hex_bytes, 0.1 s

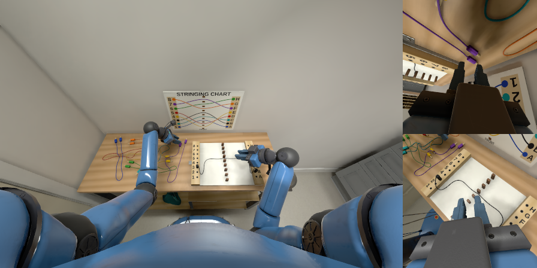R 195 610 331, -57 70 43, 61 0 80, 21. L -156 728 499, 47 85 25, -46 -1 89, 24. Base. Camera 1597, 0 80 60, 100 0 0

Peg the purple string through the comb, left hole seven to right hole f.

800800800800800800C788017F680972A7E66A9BF5800800800
